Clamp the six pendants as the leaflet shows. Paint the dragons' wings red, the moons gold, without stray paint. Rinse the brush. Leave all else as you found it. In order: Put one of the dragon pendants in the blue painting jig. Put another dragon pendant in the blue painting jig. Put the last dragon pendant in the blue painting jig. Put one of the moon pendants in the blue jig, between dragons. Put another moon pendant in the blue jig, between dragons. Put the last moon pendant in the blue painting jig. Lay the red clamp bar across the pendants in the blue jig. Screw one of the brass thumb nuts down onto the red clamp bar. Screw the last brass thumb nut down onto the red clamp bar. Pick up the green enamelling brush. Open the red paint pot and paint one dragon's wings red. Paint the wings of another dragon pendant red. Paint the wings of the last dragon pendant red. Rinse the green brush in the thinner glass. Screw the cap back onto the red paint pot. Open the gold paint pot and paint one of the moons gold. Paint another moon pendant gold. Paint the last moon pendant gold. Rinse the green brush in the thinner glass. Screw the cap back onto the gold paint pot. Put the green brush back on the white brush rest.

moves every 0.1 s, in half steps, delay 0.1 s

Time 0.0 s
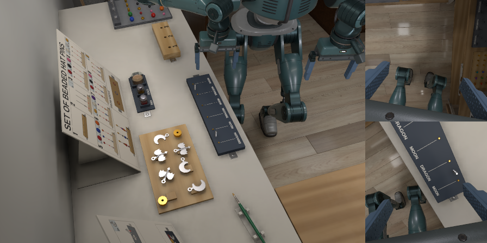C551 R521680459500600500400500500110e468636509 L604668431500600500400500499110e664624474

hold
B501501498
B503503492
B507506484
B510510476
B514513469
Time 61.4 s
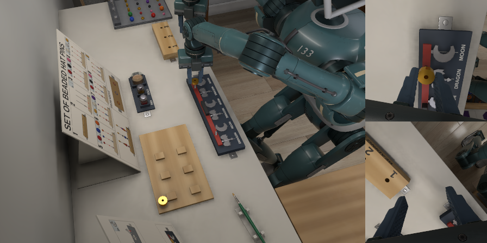C551 R503680510500600500597500477060e542639572 L505695459500600500600500509025e541616398

L500508500
L502510501
L502510501
L500512500
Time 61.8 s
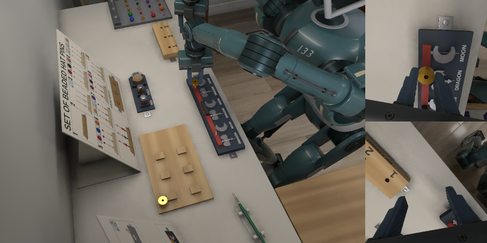C551 R503680510500600500597500477060e542639572 L505697459500600500600500509025e540617398

L499510502
L499510502
L499506502
hold
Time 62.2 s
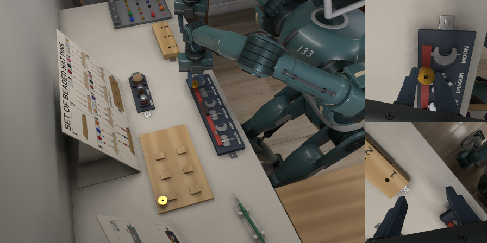C551 R503680509500600500597500477060e542639572 L505699459500600500600500509025e540618398

L499502502
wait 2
L499502502501546498500
L499502502501594498500
L501502503502616501500
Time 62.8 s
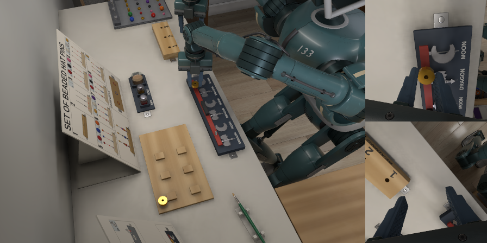C551 R503680509500600500597500477060e542639572 L505699459500600499599500487025e539619398

L501502503502620501500
L501502503500620500500
L501502503500620500500
L501502503500620500500
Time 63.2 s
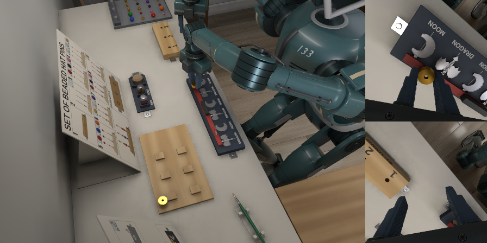C551 R503680509500600500597500477060e542639572 L505699459500600500555500417025e537624394

L501502503501620498500
L501502503501620498500
L501502503500620500500
L502502501500620500500
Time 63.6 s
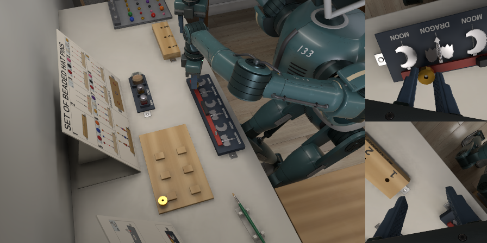C551 R503680509500600500597500477060e542639572 L505699459500600500472500404025e535630392

L502502501500620500500
L502502501500620500500
L502502501500618500500
L500502500500618500500
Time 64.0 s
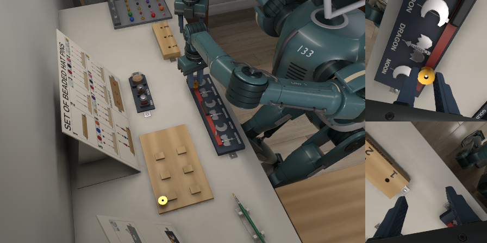C551 R503680510500600500597500477060e542639572 L505699459500600500408500460025e533635390

L500502500500618500500
L500502500500618500500e498508499
L500502500499618502500
L500502500499618502500
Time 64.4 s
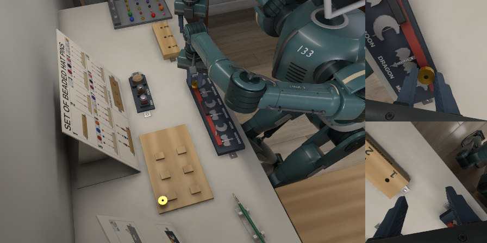C551 R503680510500600500597500477060e542639572 L505700459500600500410500543025e533638389

L498502499500620500500
L498500499500618500500
L498500499499618502500
L497500501499618502500
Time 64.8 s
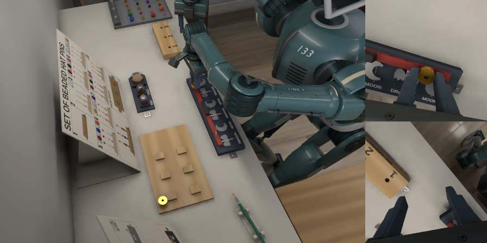C551 R503680510500600500597500477060e542639572 L505700459500600500475500597025e532641389

L497500501500618500500
L497500501500618500500
L497500501499610502500
L497500501499570502500
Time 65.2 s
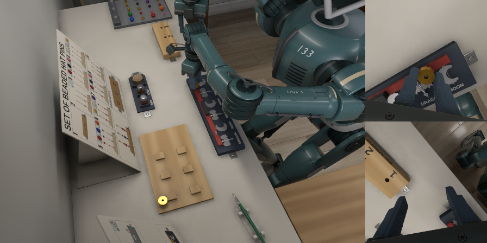C551 R503680509500600500597500477060e542639572 L505700459501600500557500582025e532643389

L497500501500526500500
hold
hold
L500500500500500500500
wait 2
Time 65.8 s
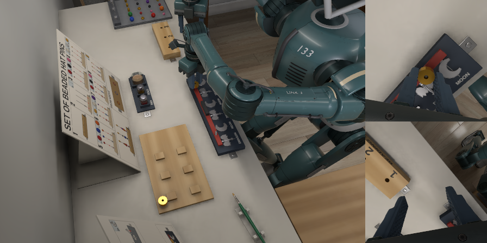C551 R503680510500600500597500477060e542639572 L505700459501600500573500568025e532644389

hold
L500500500500500500510
L500500500500500500507
L500500500500496500500
L497502501501460503500
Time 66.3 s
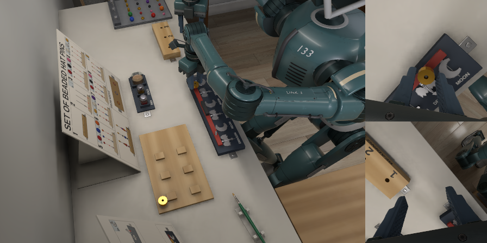C551 R503680510500600500597500477060e542639572 L505700459501600500573500568032e532644389

L497504503501416503500
L497504501502392501500
L500502500502386501500
L500500500502384501500
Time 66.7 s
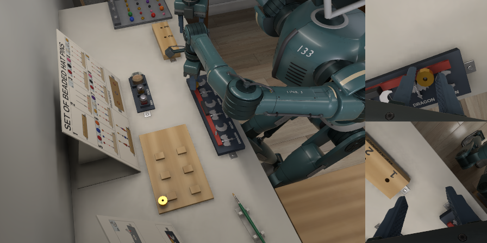C551 R503680510500600500597500477060e542639572 L505700459499600500521500598032e532643389

L500500500503384499500
L500500500503384499500
L500500500501384498500
L500500500501384498500e503482503
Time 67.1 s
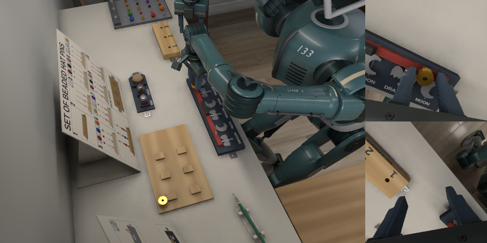C551 R503680509500600500597500477060e542639572 L505700459499600501441499580032e532642389

L500500500503384499500
L500500500502386501500
L500500500500384500500
L500500500501384498500
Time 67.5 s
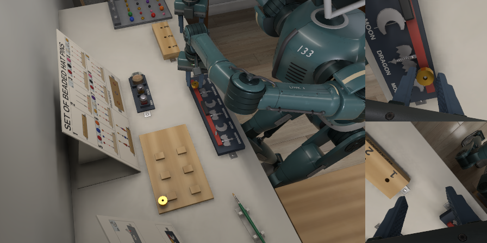C551 R503680509500600500597500477060e542639572 L505700459499600500400499509032e532639389

L500500500503384499500
L500500500502384501500
L500500500500386500500
L500500500501386498500e506476506
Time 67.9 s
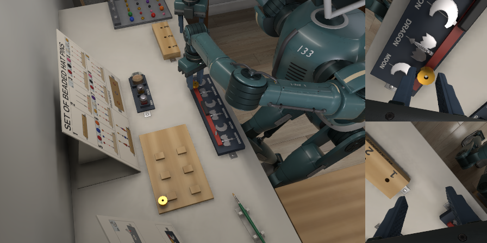C551 R503680509500600500597500477060e542639572 L505700459499600501428500431032e533636390

L500500500503384499500
L500500500502384501500
L500500500500384500500
L500500500501384498500
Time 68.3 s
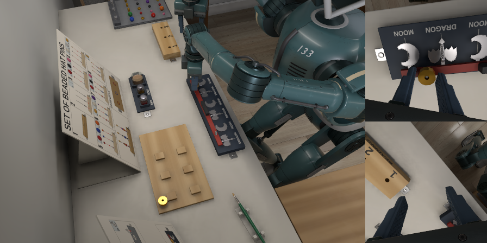C551 R503680509500600500597500477060e542639572 L505700459499600501504501400032e534631391

L500500500503384499500
L500500500503386499500
L500500500501386498500
L500500500501384498500
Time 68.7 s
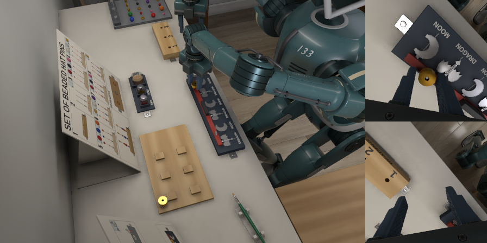C551 R503680509500600500597500477060e542639572 L505700459499600501577501436032e536627393

L500500500500386500500
L502500501500422500500
L500500500500468500500
hold
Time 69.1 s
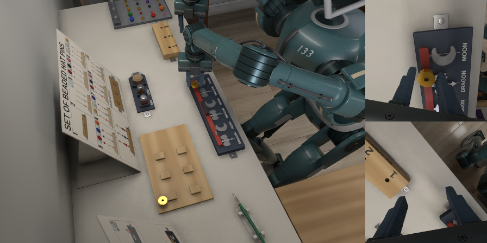C551 R503680510500600500597500477060e542639572 L505700459499600500600501498032e537622395

L500500500500500500500
hold
L500500500500500500489
hold
hold
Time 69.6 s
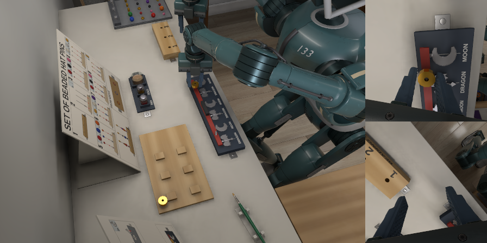C551 R503680509500600500597500477060e542639572 L505700459499600500600501498026e537622395

hold
L498500499500504500500
L498500499500538500500
L498500499499584502500
L498500499499610502500
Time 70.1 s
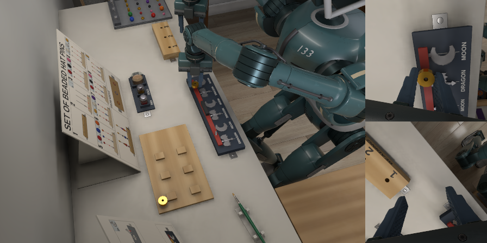C551 R503680510500600500597500477060e542639572 L505700459500600500599501488025e537623395

L498500499499616502500
L496500499499616502500
L496500501499618502500
L496498501499618502500
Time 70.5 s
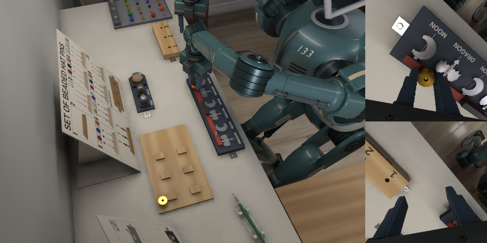C551 R503680510500600500597500477060e542639572 L505700459500600501559501419025e535628392

L496498501499618502500
L496498501499616504500
L496498501499616504500
L495498503499618502500
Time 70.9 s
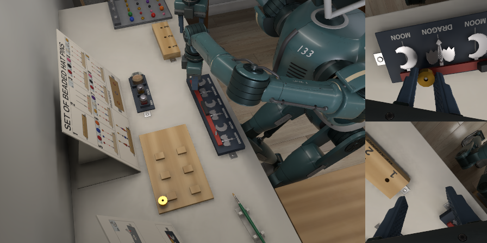C551 R503680509500600500597500477060e542639572 L505701459500600500477500403025e534633391

L495498503499616502500
L495498503501616503500e497512497
L497498503501618503500
L497498503501618504500
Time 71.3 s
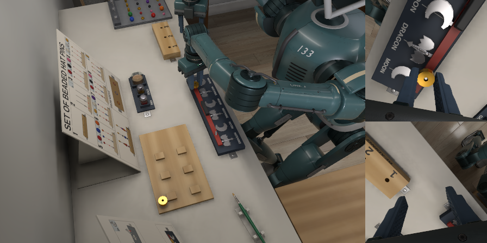C551 R503680509500600500597500477060e542639572 L505701458500600500412500453025e533637390

L497498503501618503500
L497498503501618503500
L497498503501616503500
L499498504499616502500
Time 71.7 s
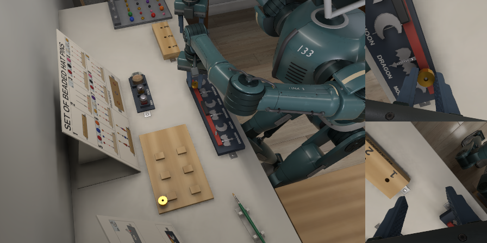C551 R503680509500600500597500477060e542639572 L505701458500600500407500537025e532640389

L499498504499616502500
L499498504501618503500
L499498504501618503500
L499498502499618502500
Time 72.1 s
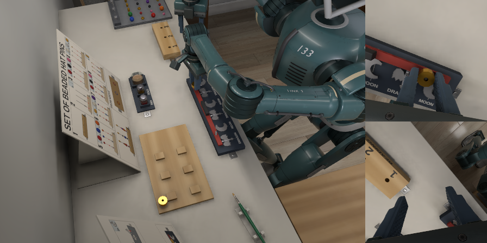C551 R503680509500600500597500477060e542639572 L505701459500600500466500594025e532643389

L499498502499618502500
L499498502499618502500
L499498502499614502500
L499498502499578502500
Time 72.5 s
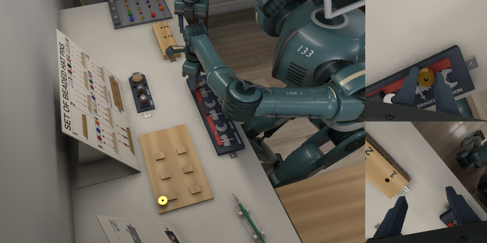C551 R503680509500600500597500477060e542639572 L505701459500600500550500587025e531645389

L497498501499534502500
hold
hold
L500500500500500500500
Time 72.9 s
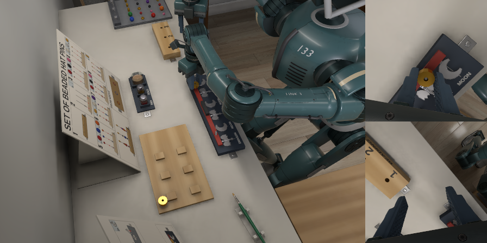C551 R503680509500600500597500477060e542639572 L505701459500600501577500564025e531646389

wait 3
L500500500500500500510
L500500500500500500507
hold
hold
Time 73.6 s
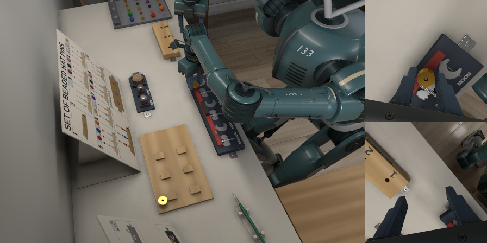C551 R503680510500600500597500477060e542639572 L505701459500600501577500564032e531646389

L500500500500498500500
L500500500499468502500
L498500499499424502500
L498498499502394501500
L500498500503384499500
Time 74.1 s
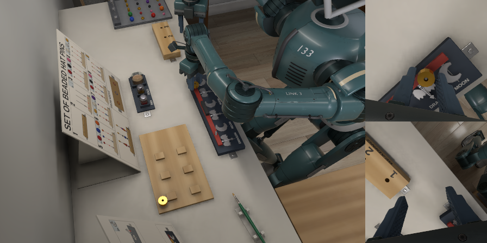C551 R503680510500600500597500477060e542639572 L505701459499600500558501581032e531645389

L500500500503382499500
L500500500501382498500
L500500500501384498500
L500500500503384499500
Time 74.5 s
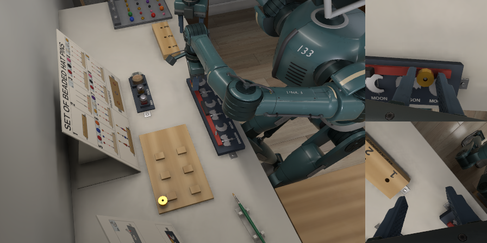C551 R503680510500600500597500477060e542639572 L505701459499600500477499597032e532644389

L500500500502382501500
L500500500500382500500e503482503
L502500501501384498500
L500500500503384499500
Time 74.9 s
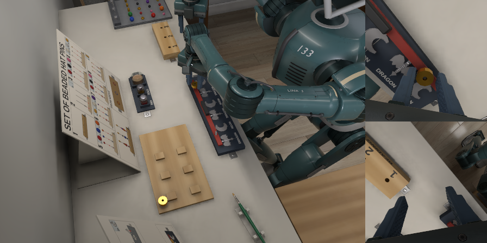C551 R503680509500600500597500477060e542639572 L505701459499600500411499546032e532641389

L500500500502384501500
L500500500502384501500
L500500500503382499500
L500500500503382499500
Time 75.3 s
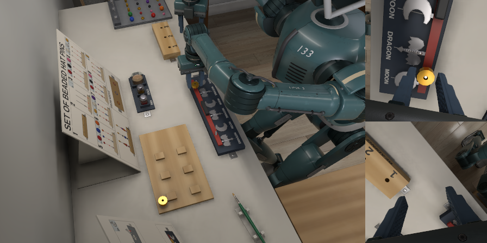C551 R503680510500600500597500477060e542639572 L505701459499600500407499464032e532639389

L500500500501382498500
L500500500501384498500
L500500500500384500500
L500500500500384500500e506474506
